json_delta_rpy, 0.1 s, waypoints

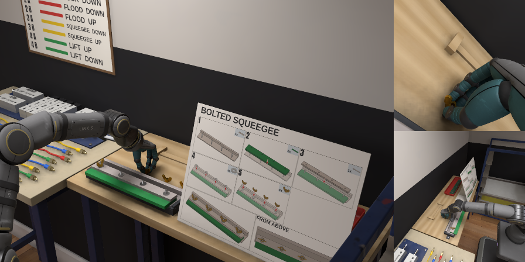R 626 101 12, 0 -1 -100, 100 -9 0, 7, tips 13 27 104, 17 48 105, 3 46 105. Base. Camera -307 -802 784, 71 54 -45, 60 -80 -2

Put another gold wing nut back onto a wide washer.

{"arm": {"position": {"x": 0.0, "y": 0.0, "z": 40.0}, "rotation": {"roll": 0.3, "pitch": -0.1, "yaw": 0.3}, "grip": 0.00, "thumb": {"thumb_x": -0.1, "thumb_y": 4.4, "thumb_z": -1.1}, "index": {"index_x": -0.2, "index_y": -1.7, "index_z": -0.6}, "middle": {"middle_x": 0.3, "middle_y": -1.6, "middle_z": -0.6}}, "base": {"forward": -0.9, "left": 0.6, "turn_left": 0.0}}
